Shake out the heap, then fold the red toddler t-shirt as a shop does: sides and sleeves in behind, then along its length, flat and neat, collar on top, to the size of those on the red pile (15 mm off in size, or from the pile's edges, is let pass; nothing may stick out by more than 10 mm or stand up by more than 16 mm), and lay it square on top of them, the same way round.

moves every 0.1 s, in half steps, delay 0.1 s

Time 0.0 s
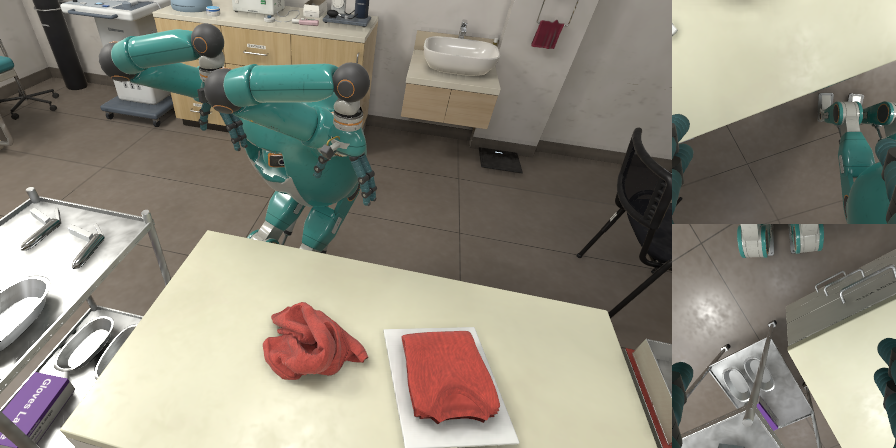C540 R431629491501600500579500439126t500425646i512574647m488574647e364594516 L511628439500600500420500560126t500575645i512426647m488426647e443589467

hold
B501502503
B503506510
B505513520
B507520530
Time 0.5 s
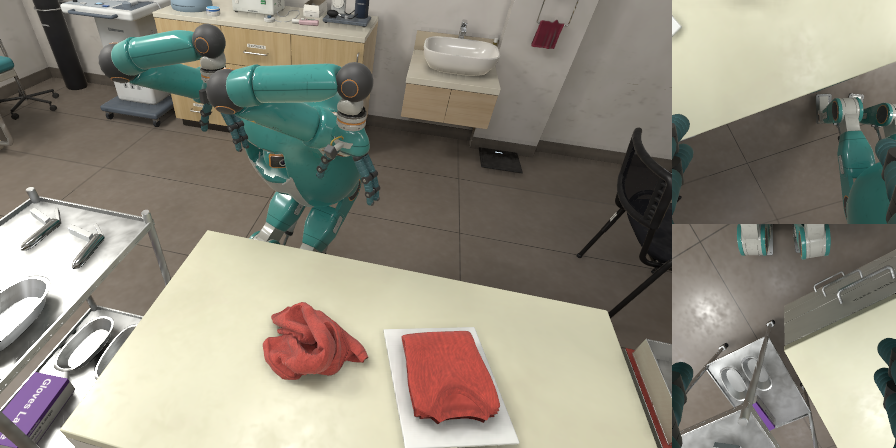C540 R433629489501600500580499440126t500425646i512574647m488574647e365594514 L514628439500600499419500559126t500575645i512426647m488426647e445589465

B510525538
B511529544
B512532549
B513534552
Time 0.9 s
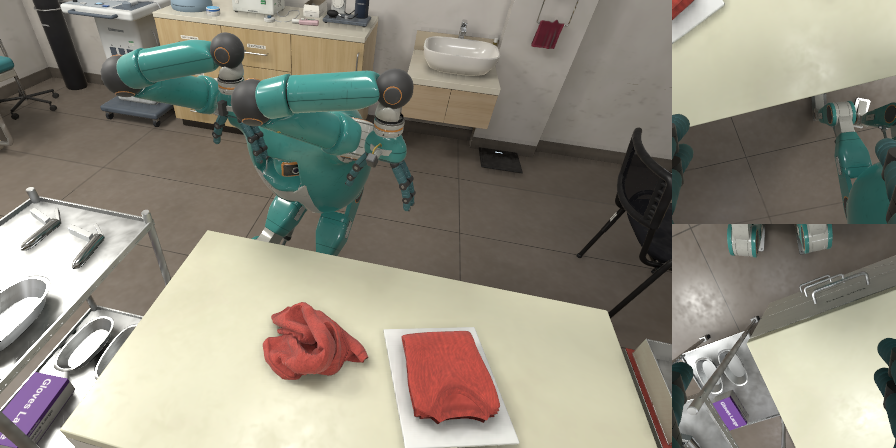C540 R448629473501600500587499451126t500425646i512574647m488574647e376594492 L534628434500600500412500548126t500575645i512426647m488426647e461589453

B513535554
B513534553
B512532550
B511529545
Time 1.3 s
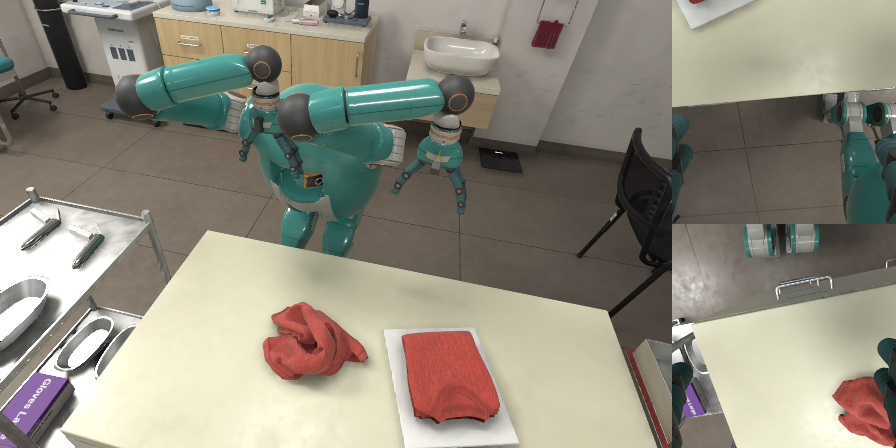C540 R470629456500600500594500466126t500425646i512574647m488574647e396594463 L562628431500600500406500533126t500575645i512426647m488426647e486589438

B509525539
B508520531
B506514522
B503508512
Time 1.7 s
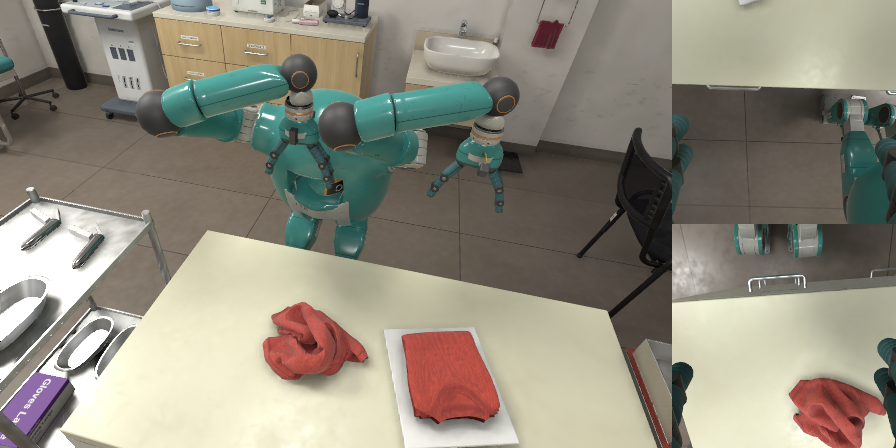C540 R487629447500600500597500476126t500425646i512574647m488574647e414594444 L581629432500600500403500523126t500575645i512426647m488426647e507589430

hold
hold
hold
hold
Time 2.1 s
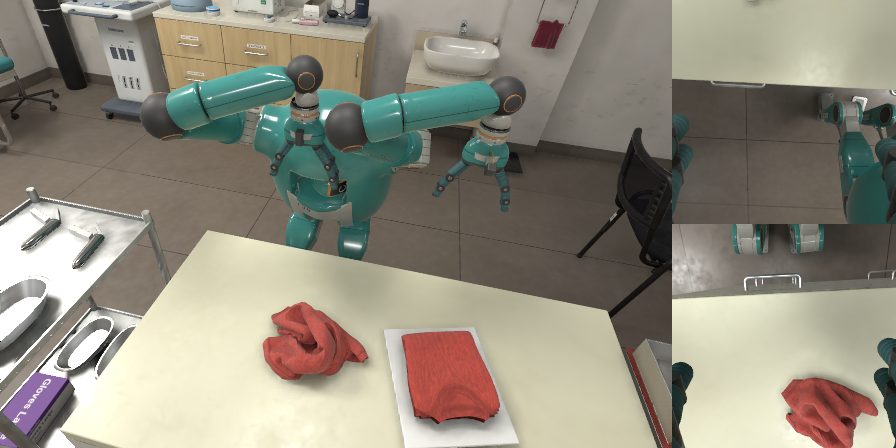C540 R489629446500600500597500477126t500425646i512574647m488574647e417594441 L583628433500600500402500521126t500575645i512426647m488426647e510589429

hold
hold
hold
R497506490500514500500
R496512480500530500500t500504501i500497501m500497501
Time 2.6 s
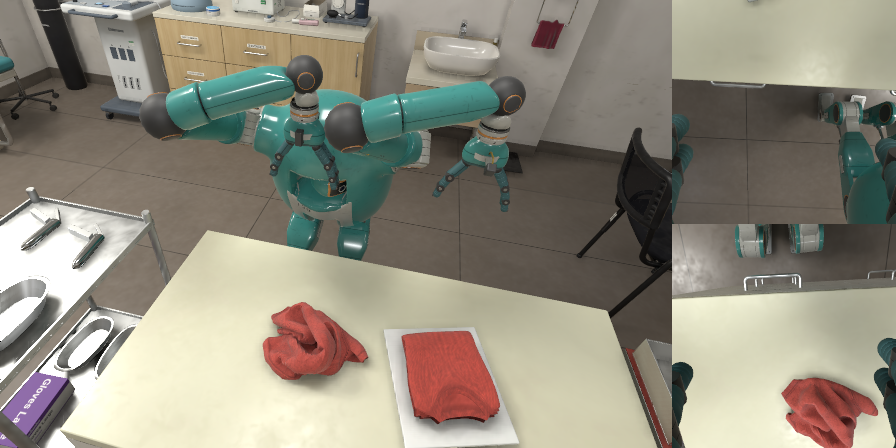C540 R489629446500600500597500477126t500425646i512574647m488574647e417594441 L583628432500600500402500521126t500575645i512426647m488426647e510589429

R497514476500534500500t500503500i500498500m500498500
R497514476500534500500t500505502i500496502m500496502
R495512476500534500500t500501499i500498499m500498499
R496512478500532500500t500504501i500497501m500497501e491494507
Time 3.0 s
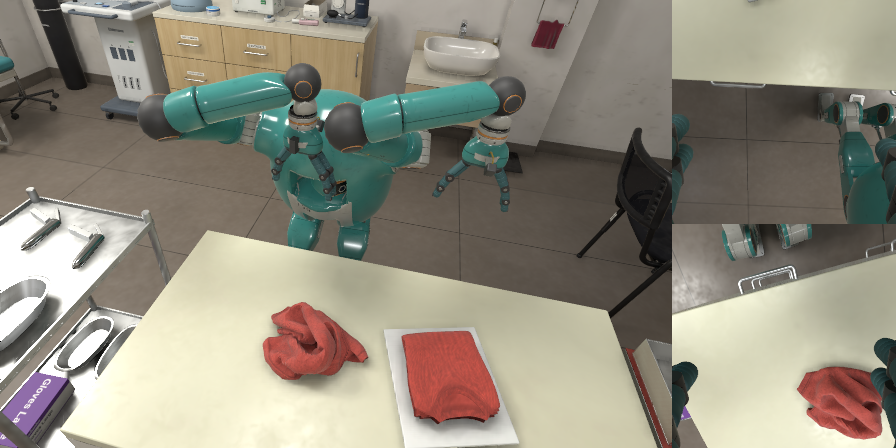C540 R488632441500600500589500455125t500429646i512571647m488571647e416595441 L583628432500600500402500521126t500575645i512426647m488426647e510589429

R498508486500522500500t500514503i500490502m500490502e495494505
Rt500501500i500499500m500499500
Rt500508501i500493501m500493501
R500500500t500493497i500504498m500504498
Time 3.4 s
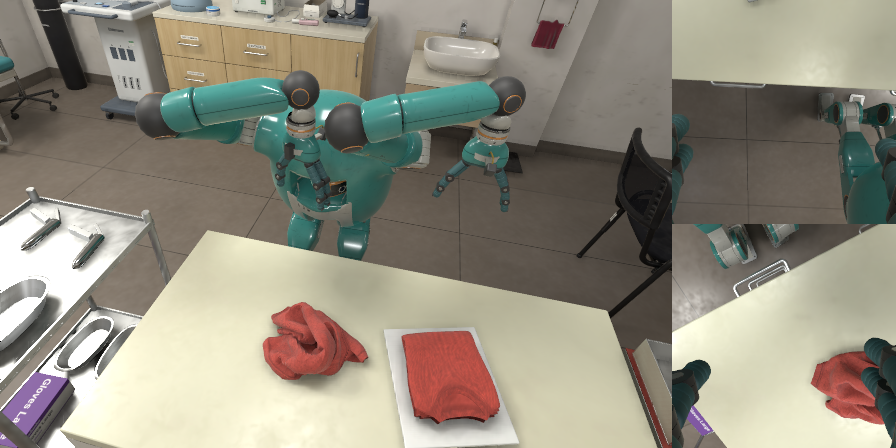C540 R487634438500600501581500441110t500437648i512564649m488564649e415594442 L583628432500600500402500521126t500575645i512426647m488426647e510589429

Rt500502500i500499500m500499500
Rt500493498i500505498m500505498
R498502499500502500500t500498499i500501499m500501499
R489508491500514500500t500502499
R478514481500528500500t500502499i500499499m500499499
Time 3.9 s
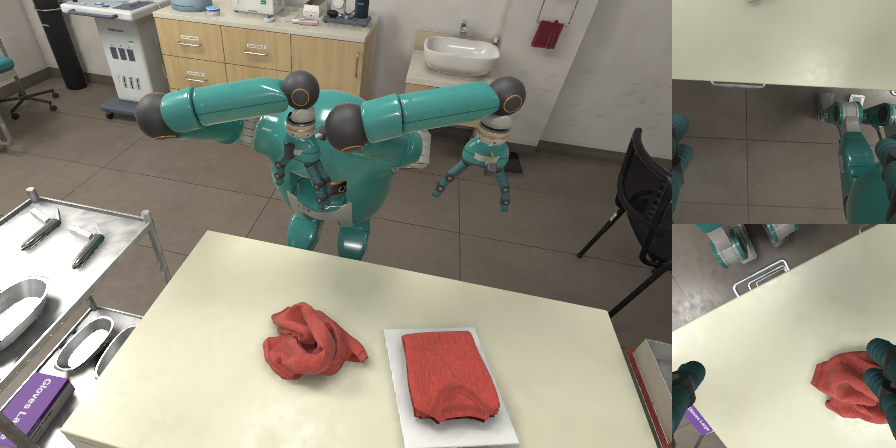C540 R487634438500600500580500441117t500433646i512567647m488567647e414594442 L583628432500600500402500521126t500575645i512426647m488426647e510589429

R474518476500534500500t500504500i500498500m500498500
R474518476498534501500t500509501i500494501m500494501
R477518477498534501500t500500501i500499500m500499500
R479518479500534500500t500505501i500494501m500494501
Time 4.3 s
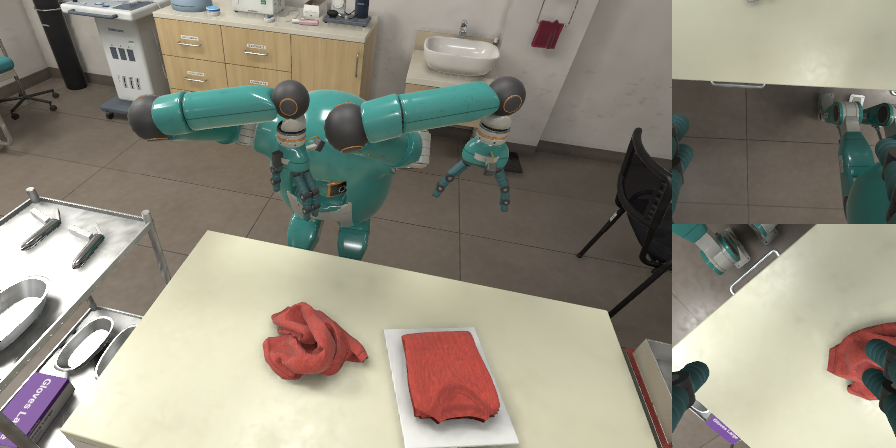C540 R482637433500600500565500424108t500439646i512564647m488564647e410596443 L583628432500600500402500521126t500575645i512426647m488426647e510589429

R479518479500532500500t500497499i500499499m500499499
R479518479500532500500t500502500i500497500m500497500e484500509
R481516478500534500500t500513500i500490501m500490501
R484516480498534501500t500500499i500500499m500500499
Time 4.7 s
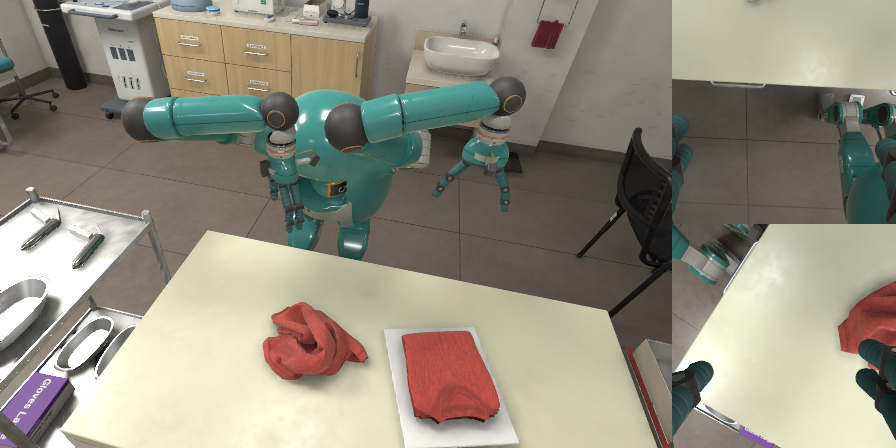C540 R478641429500600500543500410104t500440647i512560647m488560647e405598445 L583628432500600500402500521126t500575645i512426647m488426647e510589429

R486518481498534501500t500504500i500496500m500496500
R486516481500534500500t500495499i500502499m500502499
R486516481500534500500t500501500i500498500m500498500
R489518482500534500500t500499499i500500499m500500499
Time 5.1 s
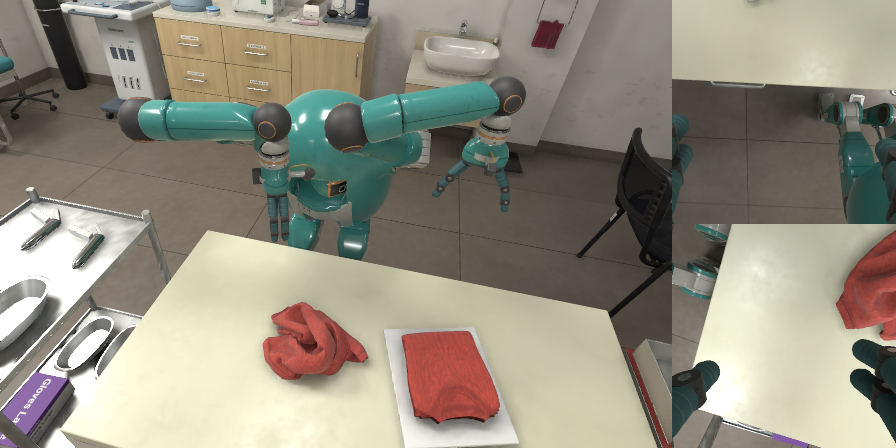C540 R474645424500600500518500402094t500445647i512556647m488556647e403599445 L583628432500600500402500521126t500575645i512426647m488426647e510589429

R491516484500532500500
R495516481500532500500e499496502
R496516478500534500500i500499500m500499500
R498514478498534501500t500501500
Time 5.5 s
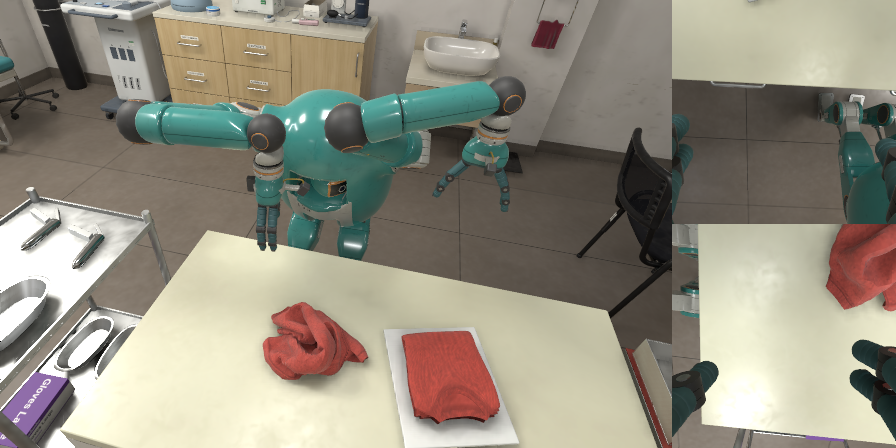C540 R472649420500600500493500400095t500444646i512556646m488556646e402599446 L583628432500600500402500521126t500575645i512426647m488426647e510589429

R502516477498534501500t500504501i500496501m500496501
R504516476500534500500t500502500i500498500m500498500
R506516476500534500500t500504500i500496500m500496500
R509516474500532500500t500501500i500499500m500499500
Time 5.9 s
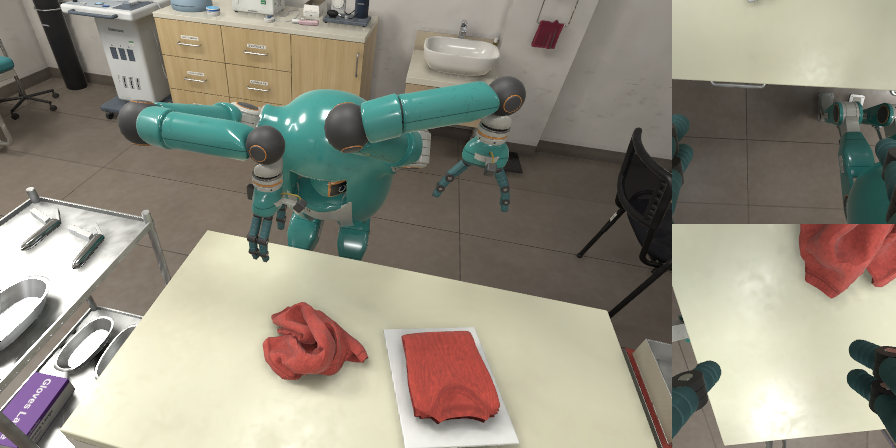C540 R472652415500600500467500406090t500446646i512553647m488553647e404600444 L583628432500600500402500521126t500575645i512426647m488426647e510589429

R511516474500532500500t500503500i500496500m500496500
R513514473500534500500t500501500i500499500m500499500
R515514473498534501500t500502500i500497500m500497500
R515516471498534501500i500499500m500499500
